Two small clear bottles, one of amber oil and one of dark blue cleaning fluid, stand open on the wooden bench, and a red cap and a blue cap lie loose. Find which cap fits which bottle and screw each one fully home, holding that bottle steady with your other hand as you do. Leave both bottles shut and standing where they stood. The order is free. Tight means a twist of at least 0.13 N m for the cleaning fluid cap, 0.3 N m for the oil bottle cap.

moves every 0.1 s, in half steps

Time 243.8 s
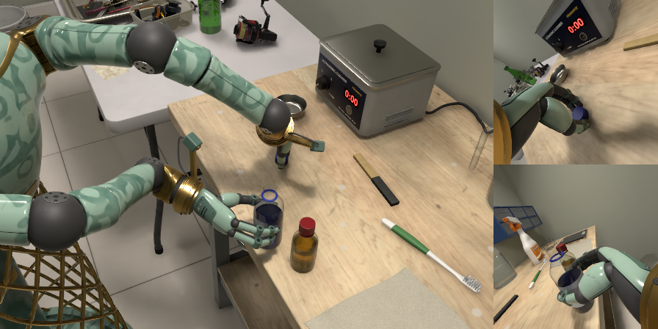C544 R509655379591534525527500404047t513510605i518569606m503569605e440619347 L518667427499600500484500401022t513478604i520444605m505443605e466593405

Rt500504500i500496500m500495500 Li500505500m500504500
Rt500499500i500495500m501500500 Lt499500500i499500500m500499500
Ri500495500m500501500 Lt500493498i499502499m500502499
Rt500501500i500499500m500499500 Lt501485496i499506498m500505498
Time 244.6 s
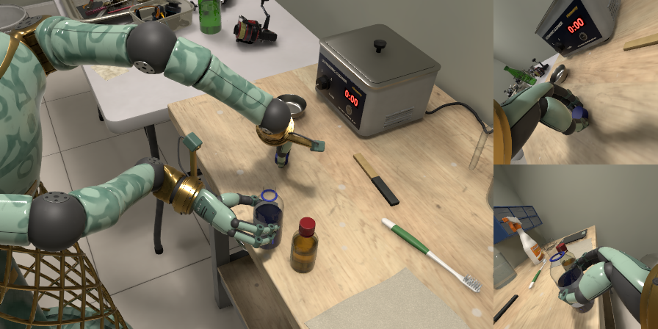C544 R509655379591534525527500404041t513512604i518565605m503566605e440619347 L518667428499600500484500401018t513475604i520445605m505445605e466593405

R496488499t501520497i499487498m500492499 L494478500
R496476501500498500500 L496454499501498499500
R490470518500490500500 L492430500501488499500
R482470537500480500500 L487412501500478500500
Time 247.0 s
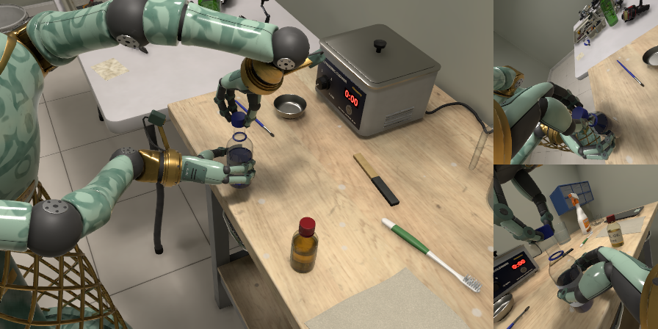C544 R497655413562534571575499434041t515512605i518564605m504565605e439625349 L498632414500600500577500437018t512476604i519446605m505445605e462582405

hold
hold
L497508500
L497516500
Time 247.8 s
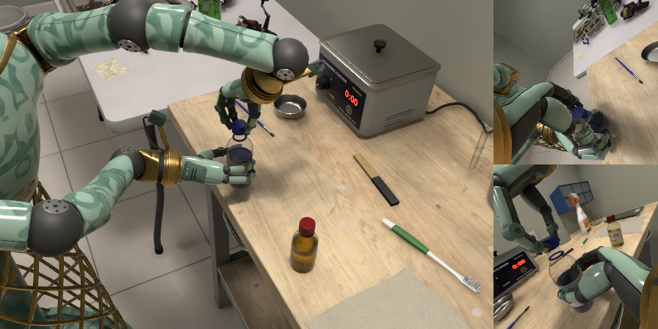C544 R497655413562534571575500434041t515512605i518564605m504565605e439625349 L498636414499600500577501437018t512476604i519446605m505445605e462583404

hold
hold
hold
Rt497529492i499482496m500490498 L496506499t503475490i499513496m500513494
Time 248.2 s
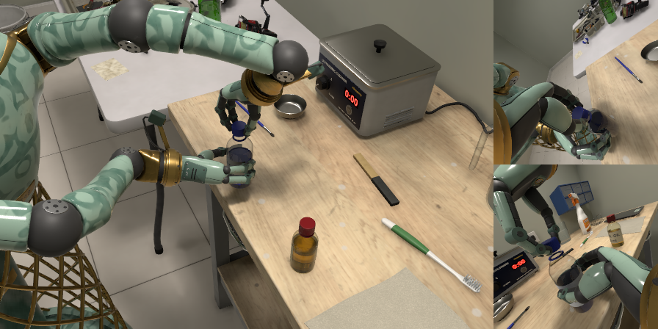C544 R497655413562534571575500434040t515512605i518564605m504565605e439625349 L498637414500600500577500437018t512476604i519446605m505445605e462584404

Rt498532490i499479495m500489497 L496512499500508500500t504471488i498515495m500515493
Rt498534489i499478494m500487497 L496508499500544500500t504470487e479480484
L497506500499582499500e462452484
L496506501500598500500e456438501
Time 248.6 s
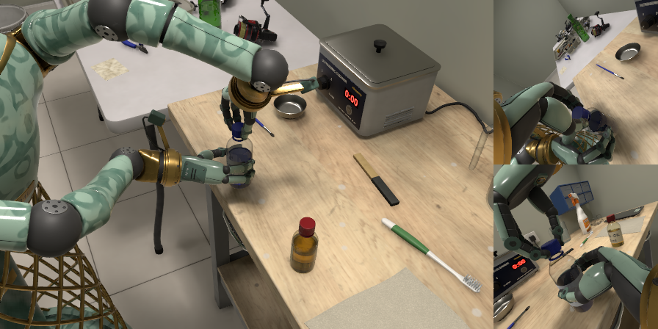C544 R497655413562534571575500434039t514513605i518564605m504565605e439625349 L498638414500600500545500411017t512476604i520447605m506446604e458578401

L497506500501604501500e459436518
L499506499499606501500e460438528
L499504499499604501500
L499506499500604500500e456454523
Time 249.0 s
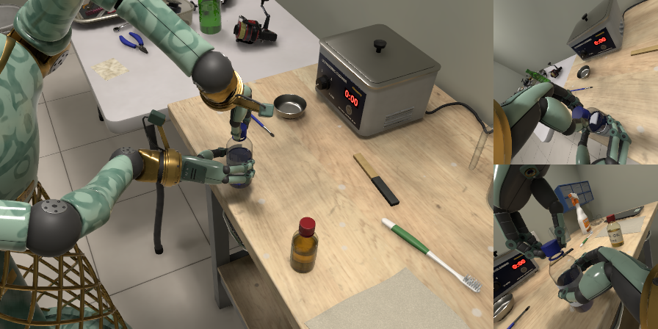C544 R497655413562534571575500434039t514513605i518564605m504565605e439625349 L498638414500600501469501405017t513476604i520446605m506446604e447564406

L500506500500604500500
L500504500500604500500
L500504500500604500500
L500506500499602501500
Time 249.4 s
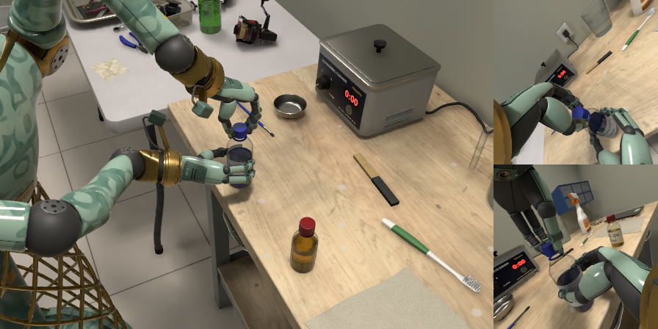C544 R497655413562534571575500434039t514513605i518564605m504565605e439625349 L498638414501600500410501455017t513476604i520447605m506446604e439557412

L497506500500600503500
L496506499500600503500e500510477
L497506500501602501500
L500506500500604500500
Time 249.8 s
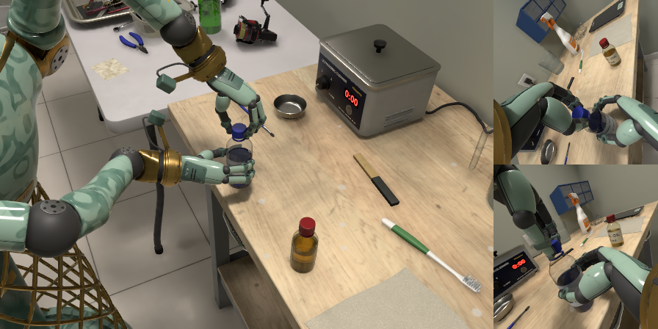C544 R497655413562534571575500434039t514513605i518564605m504565605e439625349 L498638414500600500405500530017t513476604i520446605m506446604e439557412

L500506500500604500500e547508557
L499506501500602500500
L499506499500602500500
L499506499500604500500
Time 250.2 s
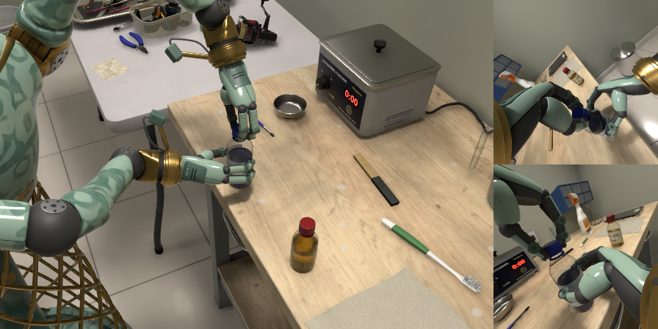C544 R497655413562534571575500434039t514513605i518564605m504565605e439625349 L498638414501600500445500584017t513476604i520447605m506446604e449560423

L497506500500604500500
L497506500500604500500
L499506499501604501500
L499506499501602501500
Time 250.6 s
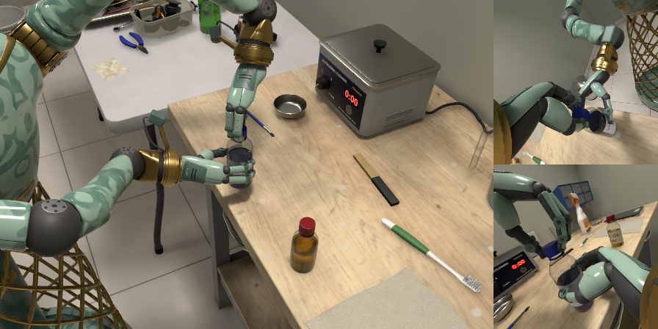C544 R497655413562534571575500434039t514513605i518564605m504565605e439625349 L498638414500600500531500595017t513476604i520446605m506446604e460570427

L497506500500602500500
L497506500500604500500
L499506501500598500500
L497506503500564500500
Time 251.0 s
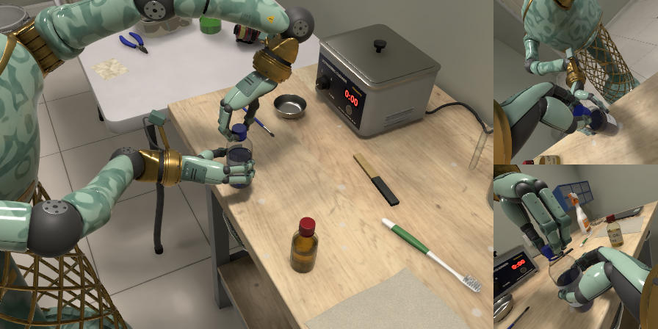C544 R497655413562534571575500434039t514512605i518563605m504564605e439625349 L498639414500600500586500551016t521475604i519445605m505447604e467582423

Lt495470487i499517494m499512495
L496506504500506500500
Lt492471487
Lt496476490i498513495m500509496
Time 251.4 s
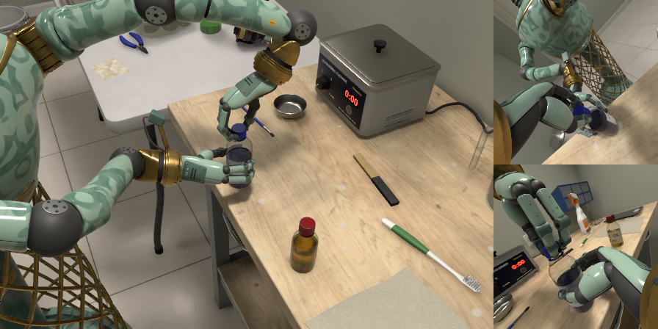C544 R497655413562534570575500434039t514512605i518563605m504564605e439625349 L498639414500600499588500547015t521474604i521445605m504448604e468584422

Lt497491498i498505499m501504499
Lt500501500i499499500m501499500
Lt500502500i499498500m501498500
Lt500503500i500497500m500496500
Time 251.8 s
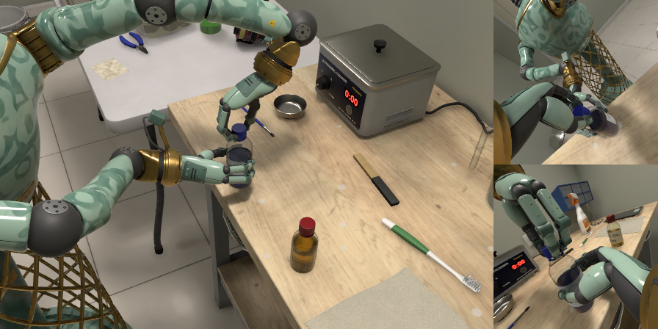C544 R497655413562534570575500434039t514512605i518563605m504564605e439625349 L498639414500600499588500547019t522477604i520443605m504446604e468584422

Lt500504500i500496500m500495500
Lt496507500i500494500m500492501
Lt494506500i500496500m501493501
L496500499t493504500m501496501
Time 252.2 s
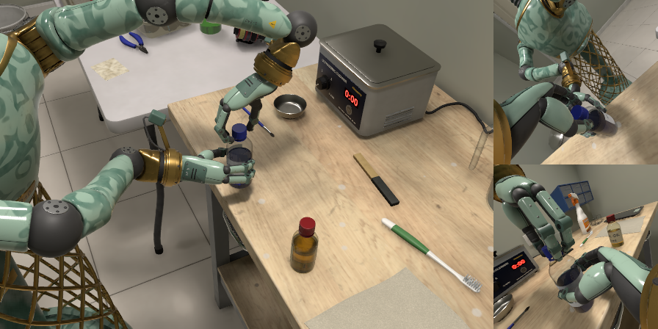C544 R497655413562534571575500434039t514512605i518563605m504564605e439625349 L498639414500600499589500547031t519482604i520438605m504439605e468584422

Rt497534490
L496498499t497503500i500498500m501498500
L496490499
R497504497 L496478499500498500500m500498500
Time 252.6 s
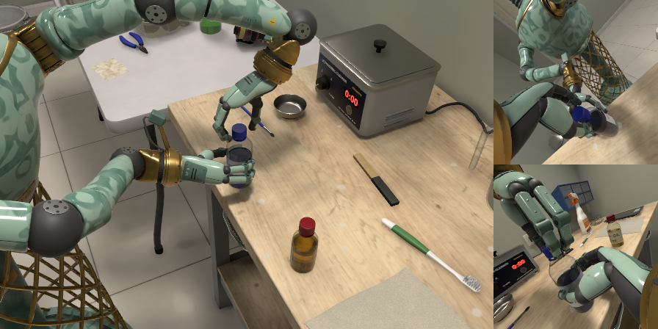C544 R497655413562534571575500434039t514512605i518563605m504564605e439625349 L498638414500600500588500547037t514486604i521436605m506436605e468583422

R497496497 L497458500500486500500t499501500
R497484497 L497442500500470500500
R500468486500506500500 L496444507500450500500
R503460472501514499500t503534489i499480495m501487496 L496454515500432500500
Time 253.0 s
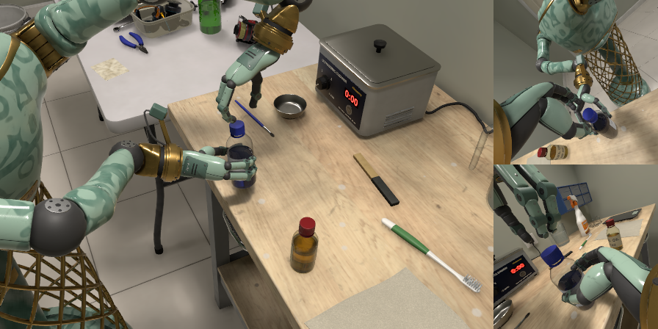C544 R498652412563535569574500433039t507512604i518562605m503565605e440623348 L499628415500600500576500565038t513486604i521436605m505436605e464576425

R509472455501522499500t507534490 L497470531500424500500
R512488441500528500500 L501484547500424500500
R517496437499532499500 L506494555500428500500
R519500434499534499500t508534490 L508496557501434501500
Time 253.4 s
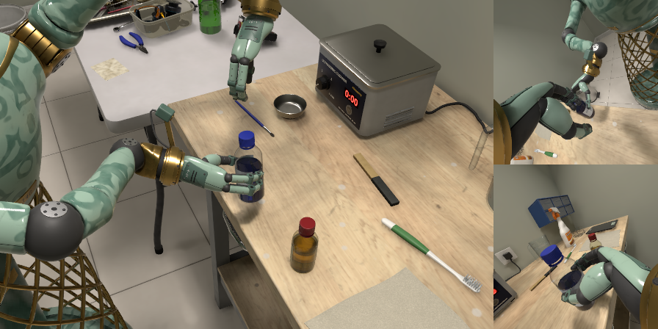C544 R502648398578534553556500417039t508512604i518563605m504565605e440621345 L500623426500600499521501598038t513486604i521436605m505436605e458568432

R519502434500534500500 L505498548503446500500
R518500435501532499500 L501500533501458499500
R517500434501532499500t507535489m500487496 L498500516501476499500
R517504437500532500500
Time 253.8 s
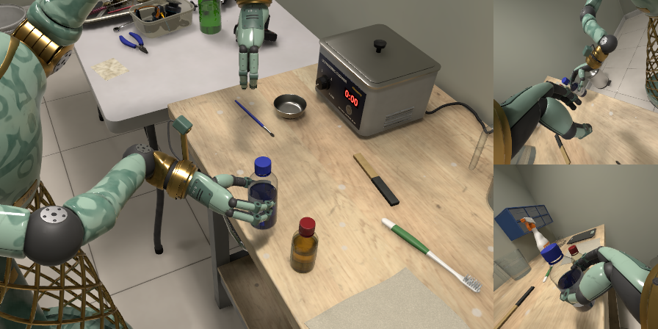C544 R508649383588534532534500406039t511512605i517563605m504565605e440622343 L501623433500600500495500600038t513486604i521436605m505436605e455565435

R511518456500522500500 L496500499500500500500
R502534482500510500500
R497530494
R496516499t504528493i500483496m500490497
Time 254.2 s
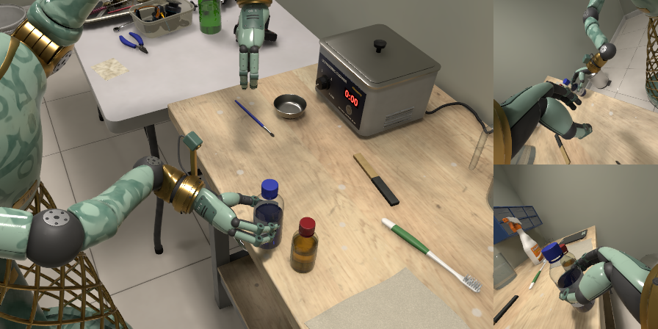C544 R509654379590534525527500404039t512512605i517563605m504565605e439625345 L501623433500600499495501600038t513486604i521436605m505436605e455565435

Rt501511499i500494499m500496499
Rt499499500i500501500m500501500
R497500500t499498500i499502500m500502500
Rt499498499i499503500m500503500
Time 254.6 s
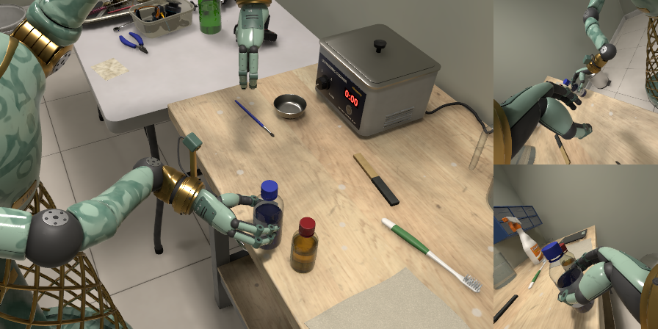C544 R509655379591534525527500404044t512509605i518566606m503567605e439625345 L501623433500600500495500600038t513486604i521436605m505436605e455565435

Rt499497499i500503500m500504500
Rt500490499i500510500m500511500
Rt500493500i500510500
Ri500506500m500504500
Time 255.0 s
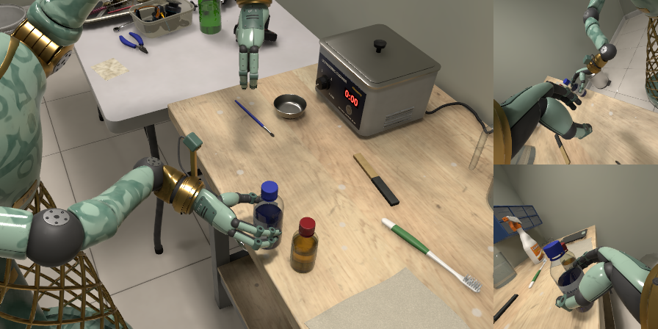C544 R509655379590534525527500404062t512502604i517576606m503577605e439625345 L501623433500600500495500600038t513486604i521436605m505436605e455565435

Rt501500501
hold
hold
Rt500501500
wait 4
L496500496
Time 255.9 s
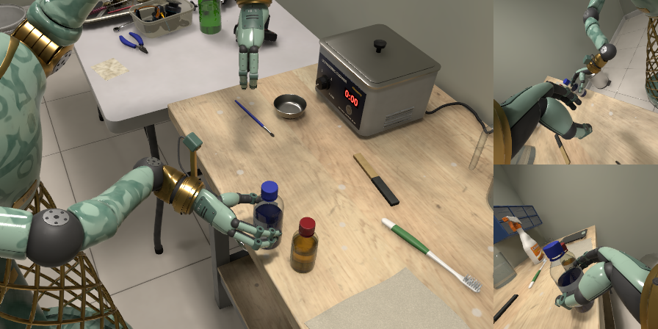C544 R509655379590534525527500404061t513503605i517576606m503576605e439625345 L501623433500600500495500600038t513486604i521436605m505436605e455565435

hold
hold
L496498499
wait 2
R486494494
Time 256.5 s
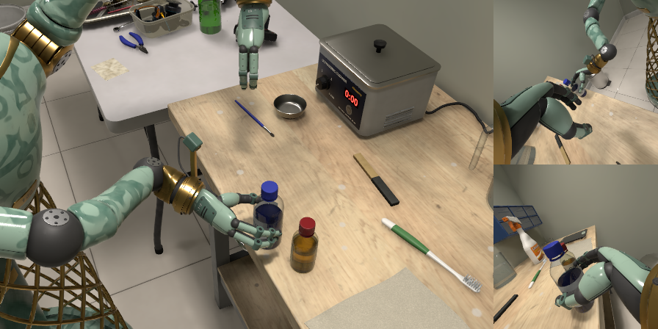C544 R509655379590534525527500404061t513503605i517576606m503576605e439625345 L501623433500600500495500600038t513486604i521436605m505436605e455565435

R475488491
R461480488
R449472485t500499500m500501500
R448458484e502490467
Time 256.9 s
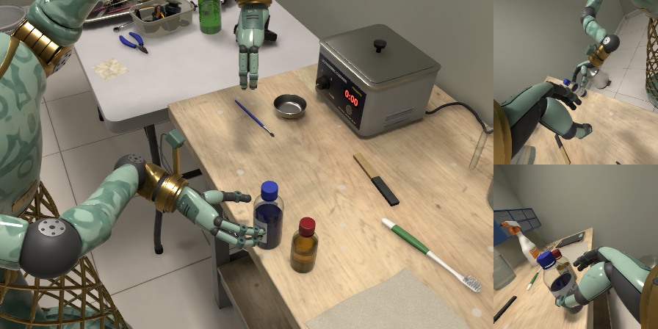C544 R503652377590534526527500404061t513503605i517576606m503576605e440623339 L501623433500600500495500600038t513486604i521436605m505436605e455565435

R449444485t500498500i500502500m500502500
R455434488
R459428489t500498500m500502500
R469438491e509446492
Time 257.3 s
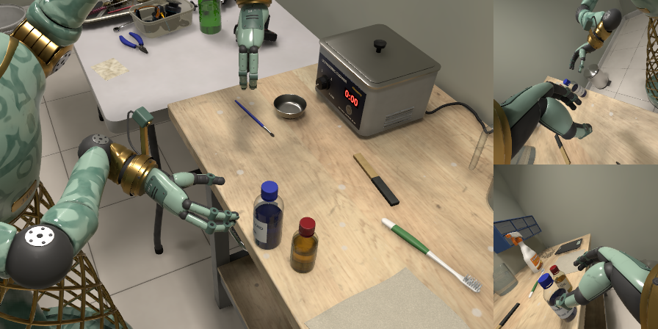C544 R491637374590534526527500404064t513501605i517578606m503578605e441618333 L501623433500600500495500600038t513486604i521436605m505436605e455565435

R477456494e510424502 L496500499
R485476496e504446504 Le504506504
Re501480504
hold
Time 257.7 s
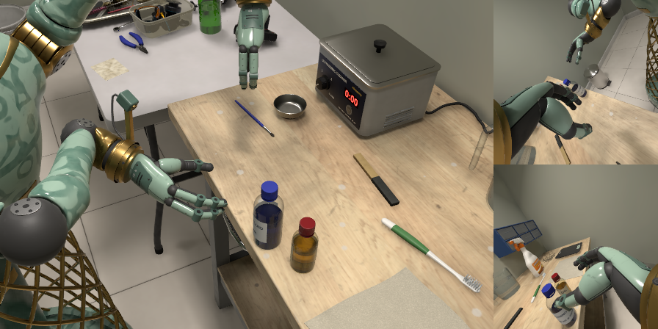C544 R488631373590534525527500404066t513500605i517578606m503578605e442607333 L501623433500600499495501600038t513486604i521436605m505436605e455565436

hold
hold
hold
hold
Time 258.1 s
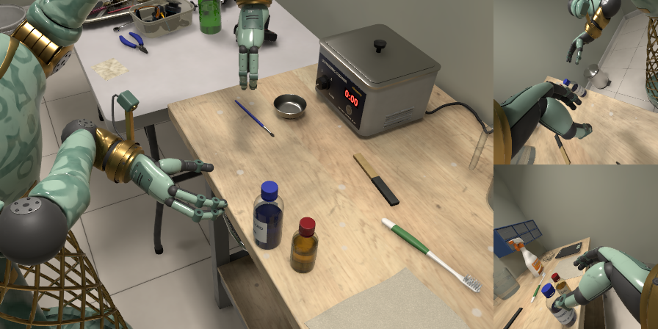C544 R489631373590534525527500404066t513500605i517578606m503578605e442607333 L501623433500600500495500600038t513486604i521436605m505436605e455565435

hold
hold
hold
hold
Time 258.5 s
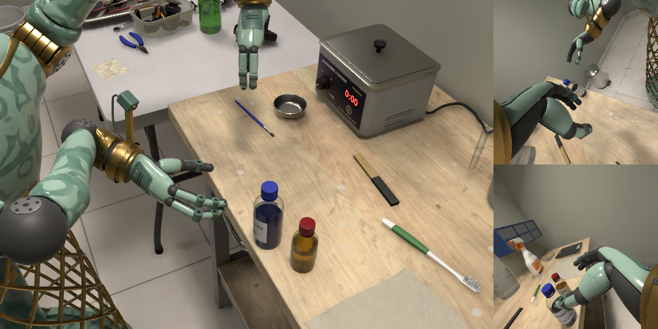C544 R488631373590534525527500404066t513500605i517578606m503578605e442607333 L501623433500600500495500600038t513486604i521436605m505436605e455565435

done
